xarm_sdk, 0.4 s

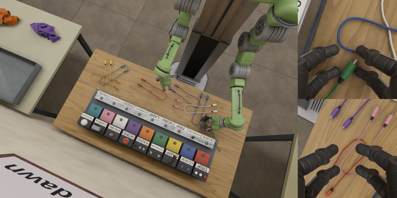R 362 -152 167, -8 15 -98, 87 50 0, 24, tips 18 -20 146, 18 20 147, -18 20 147, -18 -20 147. L 476 190 23, 13 -48 -87, -96 -27 0, 23, tips 18 19 146, 18 -20 147, -18 -18 145, -18 19 145. Base. Camera 750 -108 1237, -23 -10 -97, -40 92 0
right.set_servo_cartesian([361.8, -151.8, 166.6, 179.7, -10.1, 120.0])
right.set_gripper_position(161)
right.move_thumb(18.4, -19.9, 146.4)
right.move_index(18.4, 19.9, 146.8)
right.move_middle(-18.4, 19.9, 146.8)
right.move_ring(-18.4, -19.9, 146.8)
left.set_servo_cartesian([475.5, 190.5, 23.3, 179.7, -30.1, -74.5])
left.set_gripper_position(157)
left.move_thumb(18.4, 19.4, 146.3)
left.move_index(18.4, -19.8, 146.7)
left.move_middle(-18.4, -18.4, 145.2)
left.move_ring(-18.4, 19.2, 145.3)
base.move(0.0, 0.0, 0.0)

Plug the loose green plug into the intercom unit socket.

right.set_servo_cartesian([361.9, -151.7, 166.6, 179.7, -10.1, 120.0])
right.set_gripper_position(163)
right.move_index(18.4, 20.2, 146.9)
right.move_middle(-18.4, 20.2, 146.9)
right.move_ring(-18.4, -20.2, 146.9)
left.set_servo_cartesian([475.7, 190.7, 29.4, 179.8, -30.8, -74.6])
left.set_gripper_position(158)
left.move_thumb(18.4, 19.6, 146.3)
left.move_index(18.4, -20.2, 146.7)
left.move_middle(-18.4, -22.7, 146.2)
left.move_ring(-18.4, 22.2, 146.2)
